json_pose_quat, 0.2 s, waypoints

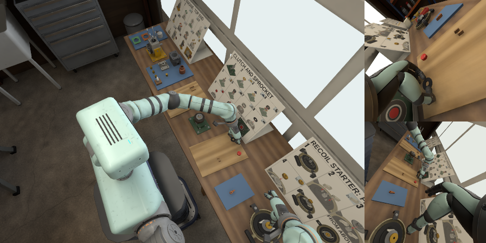R 412 -311 1132, 0 0 -100, 47 88 0, 81, tips 13 -10 103, 18 89 104, 3 90 105. L 537 49 887, 0 0 -100, -17 98 0, 13, tips 14 -21 90, 15 -56 91, 5 -37 61. Base. Camera 141 -257 1950, 16 45 -88, 90 -44 -6
{"right": {"position": [0.412, -0.311, 1.132], "rotation": [0.001, -0.242, -0.970, -0.001], "gripper": 0.081, "thumb": [0.013, -0.010, 0.103], "index": [0.018, 0.089, 0.104], "middle": [0.003, 0.090, 0.105]}, "left": {"position": [0.537, 0.049, 0.887], "rotation": [0.001, -0.087, 0.996, 0.002], "gripper": 0.013, "thumb": [0.014, -0.021, 0.090], "index": [0.015, -0.056, 0.091], "middle": [0.005, -0.037, 0.061]}, "base": [0.000, 0.000, 0.000]}

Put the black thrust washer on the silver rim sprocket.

{"right": {"rotation": [0.001, -0.238, -0.971, -0.001]}, "left": {"position": [0.537, 0.049, 0.894], "gripper": 0.000, "thumb": [0.015, -0.031, 0.087], "index": [0.017, -0.046, 0.087], "middle": [0.005, -0.037, 0.058]}, "base": [0.001, 0.000, 0.000]}
